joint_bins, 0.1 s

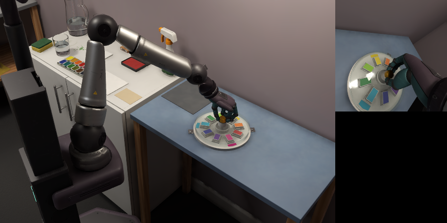R joints -40 30 -57 105 23 25 9, 566 -80 69, -1 1 -100, 84 -54 -1, 20, tips 16 29 124, 25 63 125, 6 64 124, -10 42 56, -22 42 51. Torso joints 529. Base. Camera -180 -966 1006, 39 68 -62, 87 -50 0

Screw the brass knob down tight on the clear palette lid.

153 114 156 131 134 118 89 54 127 125 128 128 130 128 129 130 128 128 127 129 128 128 128 128 128 128 128
